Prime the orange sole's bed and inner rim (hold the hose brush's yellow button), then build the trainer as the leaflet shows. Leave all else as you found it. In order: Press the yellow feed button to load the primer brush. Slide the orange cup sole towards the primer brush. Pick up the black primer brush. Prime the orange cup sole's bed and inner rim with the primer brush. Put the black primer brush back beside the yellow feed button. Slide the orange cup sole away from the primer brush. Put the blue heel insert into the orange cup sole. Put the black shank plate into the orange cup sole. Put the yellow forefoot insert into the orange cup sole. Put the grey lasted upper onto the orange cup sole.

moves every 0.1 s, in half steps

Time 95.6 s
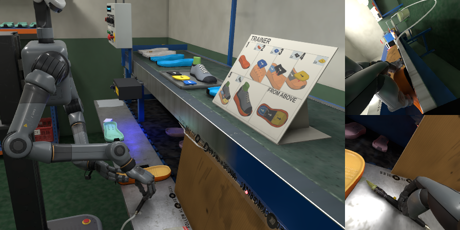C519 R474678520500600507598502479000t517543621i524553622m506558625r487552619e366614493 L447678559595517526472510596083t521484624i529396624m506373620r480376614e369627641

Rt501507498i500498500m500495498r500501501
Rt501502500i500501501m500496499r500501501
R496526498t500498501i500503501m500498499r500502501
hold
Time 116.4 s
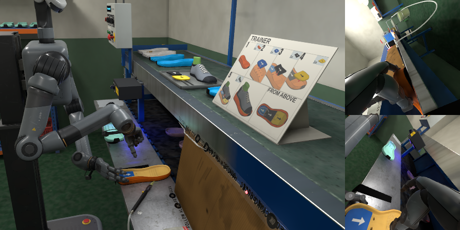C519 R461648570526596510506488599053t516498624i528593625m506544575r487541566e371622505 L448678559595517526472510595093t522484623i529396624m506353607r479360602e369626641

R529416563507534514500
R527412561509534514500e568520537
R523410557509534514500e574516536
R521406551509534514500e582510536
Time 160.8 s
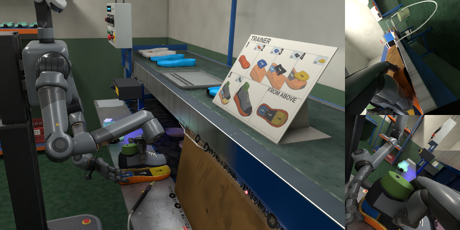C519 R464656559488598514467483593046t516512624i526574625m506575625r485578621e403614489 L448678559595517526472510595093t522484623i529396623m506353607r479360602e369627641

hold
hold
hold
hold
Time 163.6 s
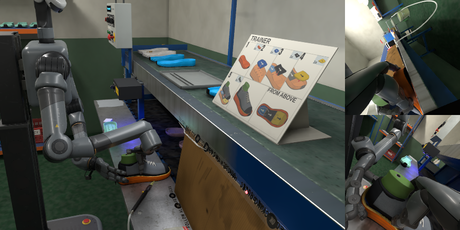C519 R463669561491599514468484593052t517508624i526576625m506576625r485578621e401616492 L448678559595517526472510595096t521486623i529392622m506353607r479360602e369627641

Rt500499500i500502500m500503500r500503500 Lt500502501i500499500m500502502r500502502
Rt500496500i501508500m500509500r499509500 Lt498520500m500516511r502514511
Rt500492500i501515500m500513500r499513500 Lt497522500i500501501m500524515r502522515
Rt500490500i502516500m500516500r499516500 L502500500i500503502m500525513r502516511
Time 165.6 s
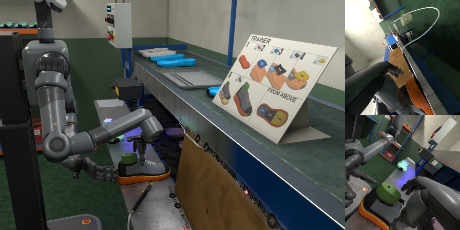C519 R465652556491599513468484594085t517496624i528598625m506597625r483598621e402613487 L433674554595517526472510596096t517513622i529395624m506393624r482393621e360628641

R504434432 L427462530
R504436422 L438462537
R504442420 L456470530
R504450432 L475480519
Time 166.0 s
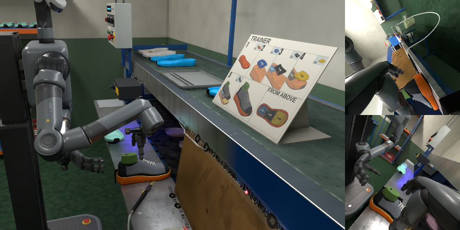C519 R465638540491599514468484594085t517496624i528598625m506597625r483598621e400607480 L420667560595517525473510596096t517513622i529395624m506393624r482393621e351627651

R503464450e498470470 L488492509
R502478470e503470472
R501492488e501484486
Re502496498
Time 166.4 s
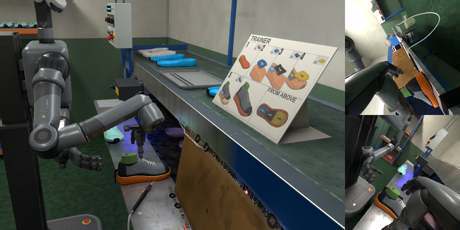C519 R466633532491599514469484594085t517496624i528598625m506597625r483598621e399602476 L418666561595517526473510596096t517513622i529395624m506393624r482393621e349626652

hold
hold
R500500500
hold
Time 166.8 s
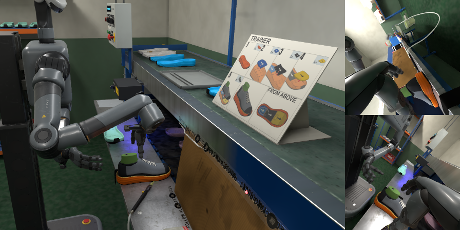C519 R466633533491599514469484594085t517496624i528598625m506597625r483598621e400602476 L418666561595517526472510596096t517513622i529395624m506393624r482393621e349626652

hold
hold
hold
hold
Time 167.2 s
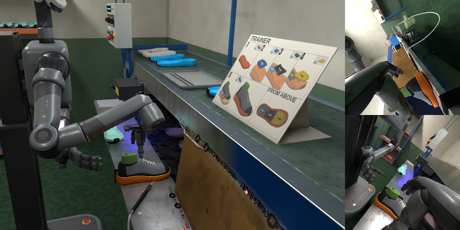C519 R466633533491599514469484594085t517496624i528598625m506597625r483598621e400602476 L418666561595517526472510596096t517513622i529395624m506393624r482393621e349626652

hold
hold
hold
hold
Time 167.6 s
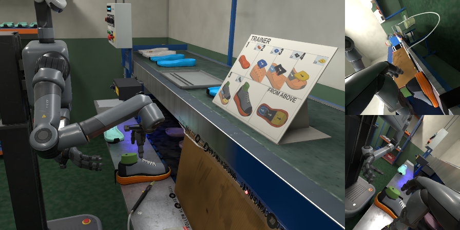C519 R466633533491599514469484594085t517496624i528598625m506597625r483598621e400602476 L418666561595517526472510596096t517513622i529395624m506393624r482393621e349626652

hold
hold
hold
hold
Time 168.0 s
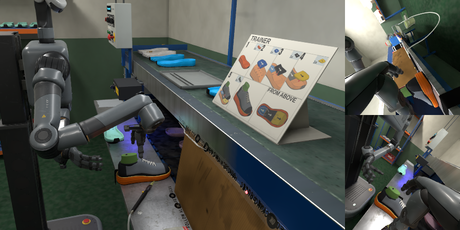C519 R466633533491599514469484594085t517496624i528598625m506597625r483598621e400602476 L418666561595517526472510596096t517513622i529395624m506393624r482393621e349626652

done
